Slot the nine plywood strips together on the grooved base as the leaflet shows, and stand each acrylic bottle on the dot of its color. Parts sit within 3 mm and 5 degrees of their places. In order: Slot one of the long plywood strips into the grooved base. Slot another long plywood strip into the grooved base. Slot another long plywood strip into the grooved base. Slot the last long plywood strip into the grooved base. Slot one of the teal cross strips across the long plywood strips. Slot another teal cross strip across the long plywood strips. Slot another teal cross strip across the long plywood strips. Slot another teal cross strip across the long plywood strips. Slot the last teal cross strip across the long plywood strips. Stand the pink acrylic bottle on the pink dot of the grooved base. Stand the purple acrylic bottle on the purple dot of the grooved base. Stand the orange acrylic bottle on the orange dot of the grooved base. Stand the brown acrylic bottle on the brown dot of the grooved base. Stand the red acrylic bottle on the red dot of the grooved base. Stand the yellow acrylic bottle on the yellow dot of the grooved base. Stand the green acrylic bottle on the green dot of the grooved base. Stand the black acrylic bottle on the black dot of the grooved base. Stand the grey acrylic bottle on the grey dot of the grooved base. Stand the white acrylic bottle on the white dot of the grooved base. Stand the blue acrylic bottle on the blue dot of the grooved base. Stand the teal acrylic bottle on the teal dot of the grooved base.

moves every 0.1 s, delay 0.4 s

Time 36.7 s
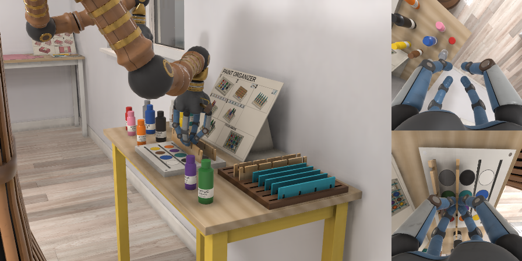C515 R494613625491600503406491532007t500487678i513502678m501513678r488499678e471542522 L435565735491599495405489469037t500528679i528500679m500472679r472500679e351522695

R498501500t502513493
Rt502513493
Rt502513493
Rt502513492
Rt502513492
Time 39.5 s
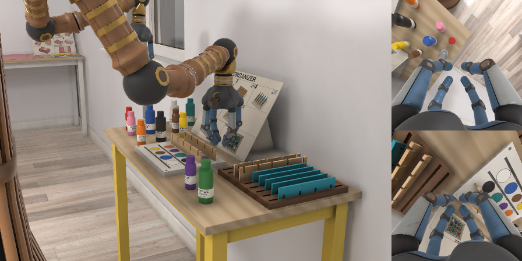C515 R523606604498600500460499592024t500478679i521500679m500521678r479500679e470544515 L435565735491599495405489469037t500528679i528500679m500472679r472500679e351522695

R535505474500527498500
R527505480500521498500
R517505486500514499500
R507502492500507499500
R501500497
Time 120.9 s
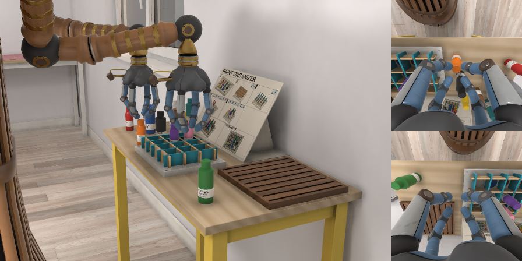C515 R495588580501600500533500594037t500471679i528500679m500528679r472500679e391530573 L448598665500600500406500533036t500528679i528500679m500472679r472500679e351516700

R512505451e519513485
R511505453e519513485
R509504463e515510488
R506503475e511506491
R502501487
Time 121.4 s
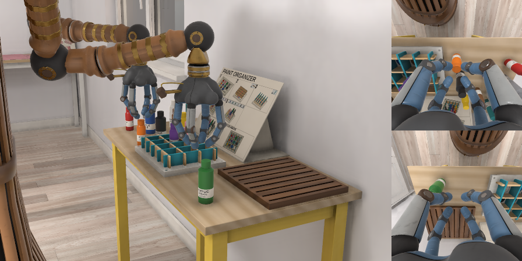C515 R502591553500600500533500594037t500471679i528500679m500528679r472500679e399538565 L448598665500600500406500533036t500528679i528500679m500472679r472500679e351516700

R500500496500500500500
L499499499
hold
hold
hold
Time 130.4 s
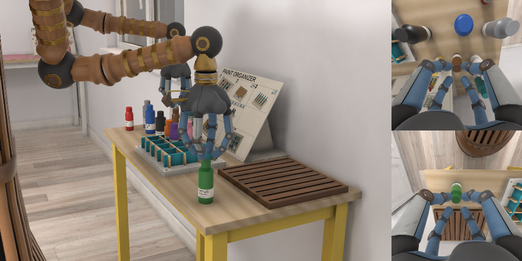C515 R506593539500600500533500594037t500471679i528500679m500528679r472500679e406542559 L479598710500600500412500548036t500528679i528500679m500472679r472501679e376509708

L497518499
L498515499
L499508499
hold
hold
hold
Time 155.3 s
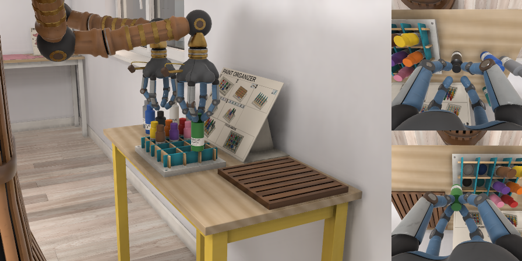C515 R501585603500600499533501594020t500480678i519500679m500520679r480500678e400526580 L465593678500600499406501533036t500528678i528500679m500472679r472500679e365511706

R497498522
R498498510
hold
hold
hold
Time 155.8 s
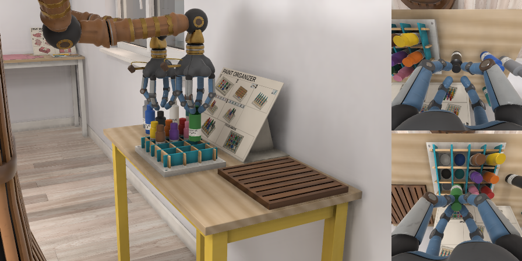C515 R499584626500600499533501594020t500480678i519500679m500520679r480500678e402518588 L465594678500600499406501533036t500528678i528500679m500472679r472500679e365511706

hold
R500503499 L500508499
R500508499500501501500 L500517498
R500513499 L499519498501500501500
R500516499 L499515499
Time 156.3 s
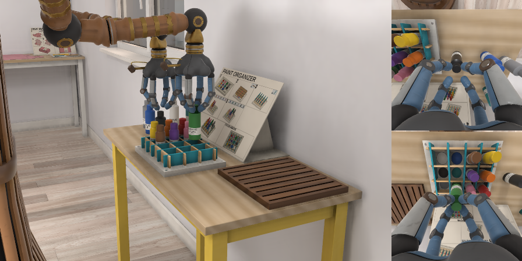C515 R499584628500600500533500594020t500480678i519500679m500520679r480500678e402517588 L465593678500600499406501533036t500528678i528500679m500472679r472500679e365511706

R499518498 L500507499
R499517499 L499501499
R499512499
R499508499
R499505499
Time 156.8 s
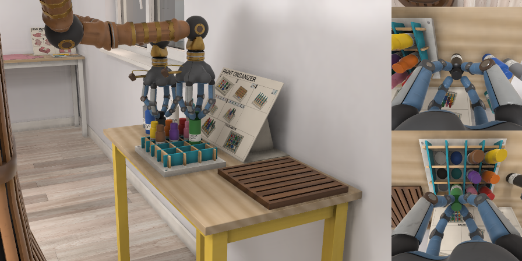C515 R499590628499600500534501594020t500480678i519500679m500520679r480500678e403518588 L465601678499600500406499533036t500528678i528500679m500472679r472500679e366514704

R499503498i481499489
hold
hold
hold
R500501499t500506497i490500495m500490495r509500495 Lt500496500i495500500m500504500r505500500
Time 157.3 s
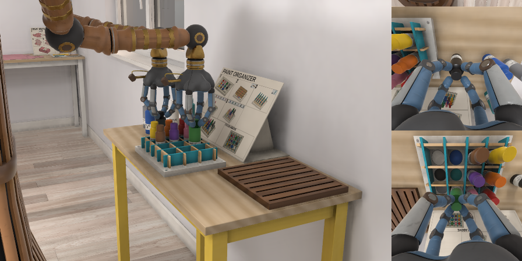C515 R499597629499600500534501594020t500480678i519500679m500520679r480500678e404520586 L465602678499600500406499533036t500528678i528500679m500472679r472500679e366514704

Rt500501500i499500500m500499500r501500500
Rt500499500i501500500m500501500r499500500 Li495500500m500504500
Rt500498500i502500500m500502500r499500500 Lt500496500i495500500m500505500r505500500
R499500498t500498499i502500499m500502499r498500499 Li495500500r505500500
R499497498t500498500i502500500m500503500r497500500 Lt500496500i495500500m500505500r505500500
R499487499t500494500i508500500m500507500r493500500 Lt500496501i499500500m500501500r501500500
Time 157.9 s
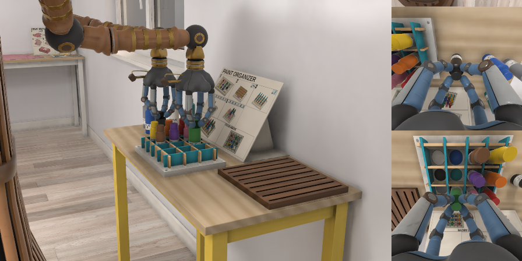C515 R499597629499600500534500594022t500479679i520500679m500520679r479499679e404520586 L465602678499600500406499533030t500524678i525500679m500475679r476500679e366514704

R500477497t500495500i507500500r495500500 L499497498t500500501i498500499r502500499
R502474488i505500500 L499487499t500496497i490500495m500508496r509500495
R503476477 L500474499t500492494i483500491m500516491r517500491
R506482463r500501501 L500459498t500488492i479500488m500521488r521499488
R508488452 L501449496m500519490
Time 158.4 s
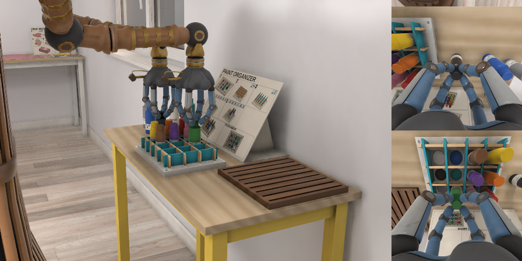C515 R499594628499600500534500594032t500474679i525500679m500525679r474499678e403520586 L465601678499600500406499533023t500520680i522500680m500478680r479500680e366514704

R509494447 L505450486t500489494
R509498448 L509457474m501518490
R510501448 L515468463e531498502
R510502447500500500500 L518478454e538503497
R510502447 L520485449e542508492
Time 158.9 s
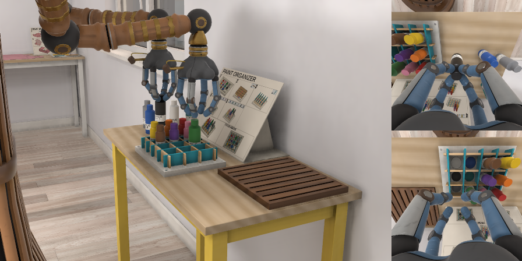C515 R502584611500600500534500594037t500472679i528500679m500528679r472500679e401522585 L466582677500600500406500533020t500519678i520500679m499480678r480501679e366509708

R509502448 L520489448500500500500e547500495
R508501448 L520493448e550492497
R508501448 L520496448e549498490
R509502448 L520498448e546507481
R509502447 L520501447e543511476
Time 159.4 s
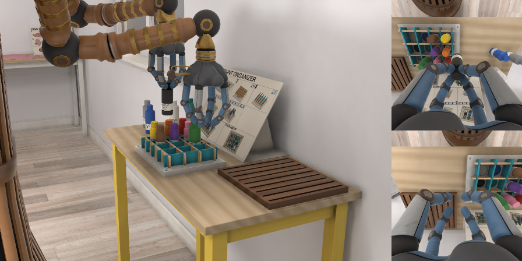C515 R507584582500600501534499594037t500472679i528500679m500528679r472500679e404530576 L475569655499600500406499533020t500519678i520500679m500480678r480501679e383509707

R509501448 L520505448e541511473
R508501451 L519511450e537511472
R506501462 L516521458e527512474
R503501474 L512529467e517513477
R501500487 L506529481e506512485
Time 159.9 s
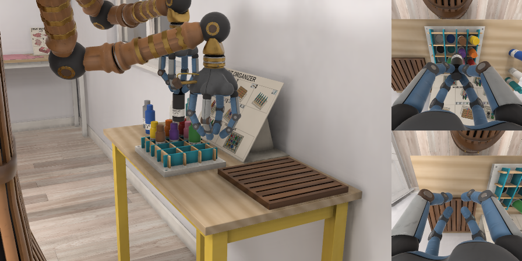C515 R512585554500600501534500594037t500472679i528500679m500528679r472500679e411537568 L486568626499600500406499533020t500519678i520500679m500480678r480501679e410510699

L501524493e498509493
R499499500 L499514500e495504499
hold
hold
hold
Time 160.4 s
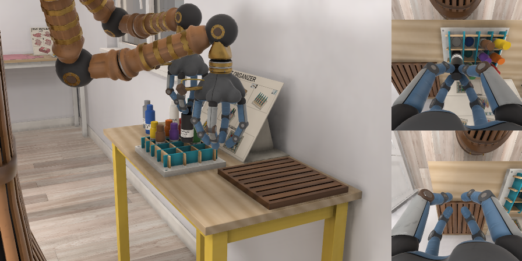C515 R515586539499600501534500594037t500472679i528500679m500528679r472500679e416541562 L493582609499600501406499533020t500519678i520500679m500480678r480501679e424517686

L499502499499500499500
L499506499
L499512499499500499500
L499516499
L499518500
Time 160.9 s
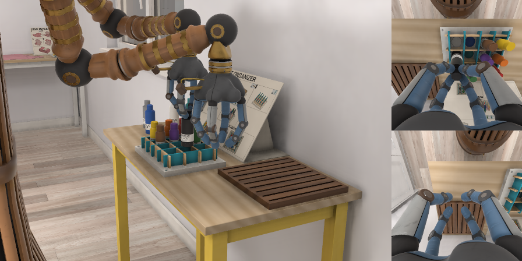C515 R515586539500600500534500594037t500472679i528500679m500528679r472500679e416541562 L493584609500600500406500533020t500519678i520500679m500480678r480501679e423518685

L499517500
L499513499
L499509498
L500505498
L499502499r520497489
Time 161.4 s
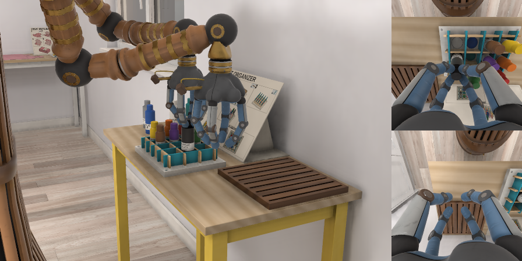C515 R515586539500600500534500594037t500472679i528500679m500528679r472500679e417541562 L493593609501600499406501533020t500519678i520500679m500480678r480501679e420521685

hold
hold
L500499499
hold
hold
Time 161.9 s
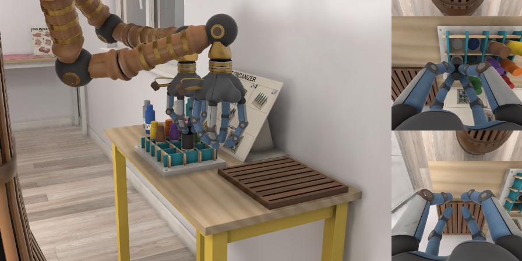C515 R515586539500600500534500594037t500472679i528500679m500528679r472500679e417541562 L493597609501600499406501533020t500519678i520500679m500480678r481501679e418522684

hold
hold
L499499500
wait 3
L499500499t500495497i490500495m500510495r510499495
L499501499t500501500i499500500m500501500r501500500
Li501500500m500499500r499500500
Lt500501500i501500500m500498500r498500500
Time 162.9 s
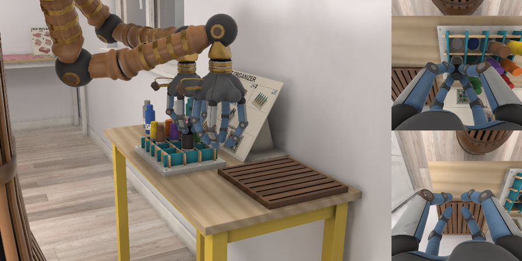C515 R515586539500600500534500594037t500472679i528500679m500528679r472500679e417541562 L493597609501600498406501533020t500519678i520500679m500480678r481500679e418522684

L499499499t500502499i502500499m500498499r498500499
L499496499t500503500i502500500m500497500r497500500
L499487499t500506501i507500500m500494500r493500500e505494504
L498478501i506500500m500495500r494499500
L495475509i504500500
L491477519
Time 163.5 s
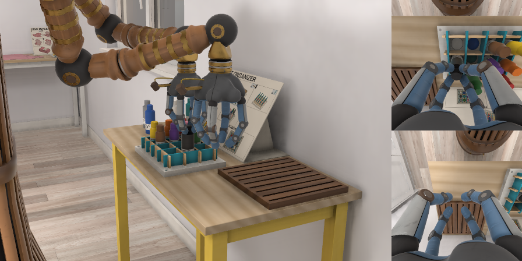C515 R515586539500600500534500594037t500472679i528500679m500528679r472500679e417541562 L493597609501600499406501533025t500522677i523500679m500477678r478501679e418522684

L487484533t500501500
L483491543
L480497548e466487527
L480500549e465486525
L481502548e465486522
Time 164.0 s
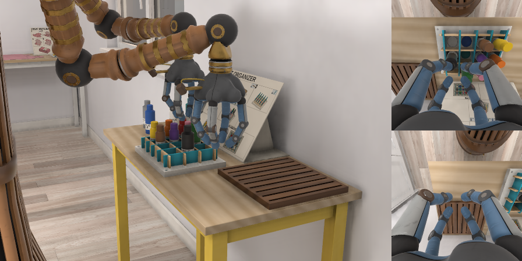C515 R515586539500600500534500594037t500472679i528500679m500528679r472500679e417541562 L491587614501600499406502533036t500527679i528500679m500472678r472500679e416519689

L481503547
L481504547501500501500
L481504547
L480504547
L480504547
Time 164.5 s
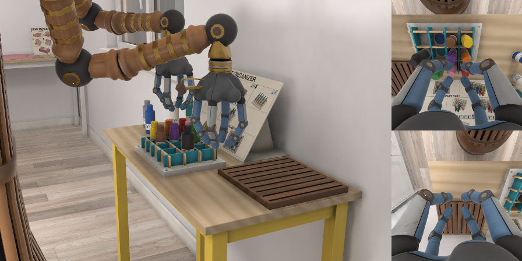C515 R515586540500600500534500594037t500472679i528500679m500528679r472500679e417541562 L480585643501600498406502533037t500528679i528500679m500472678r472500679e396512703

L481503548e470484511
L481503548e472483510
L480503547
L480503547
L481503547
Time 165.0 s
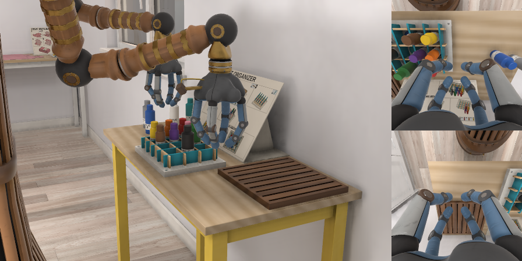C515 R515586539500600500534500594037t500472679i528500679m500528679r472500679e417541562 L470588670501600499406501533037t500528679i528500679m500472678r472500679e376505711

L481504547501500500500
L481503548
L481503548e484487503
L481503546e487488503
L482503544e489491502
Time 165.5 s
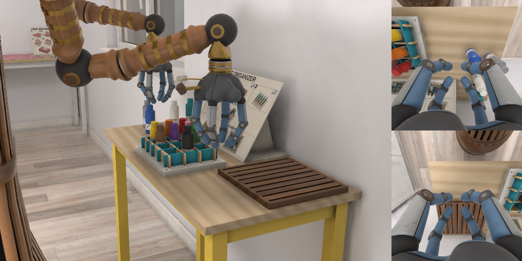C515 R515586539500600500534500594037t500472679i528500679m500528679r472500679e417541562 L459591696501600499406501533037t500528679i528500679m500472678r472500679e360497714

L485502534
L489501523
L495500511
hold
hold
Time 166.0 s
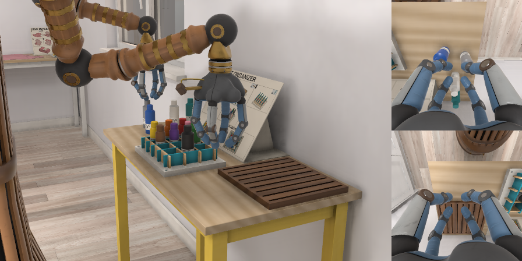C515 R515586539500600500534500594037t500472679i528500679m500528679r472500679e417541562 L450593722500600499406501533037t500528679i528500679m500472678r472500679e351491716

hold
L497507500501500501500
L495515501
L497518500501500500500
L499515499
